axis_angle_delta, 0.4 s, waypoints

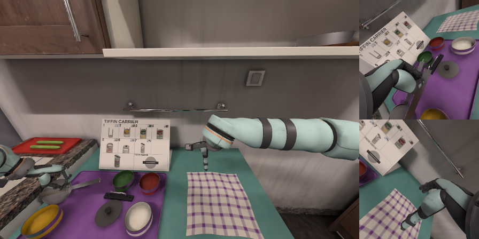R 526 -71 245, 0 0 -100, 100 0 0, 81, tips 13 -10 103, 18 89 104, 3 90 105. L 434 446 170, -19 -18 -96, -88 46 9, 0, tips 14 -40 99, 17 -48 104, 4 -48 104. Base. Camera 170 6 577, 90 4 -43, 4 -100 0

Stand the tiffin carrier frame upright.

right position: 0.0 0.0 0.0
left position: 0.2 0.2 0.5; rotation: -0.74 -0.39 0.55 15.8; thumb: 0.6 -3.3 -2.6; index: -0.1 3.2 -2.2; middle: 0.0 1.7 -1.0
base: 0.0 0.0 0.0
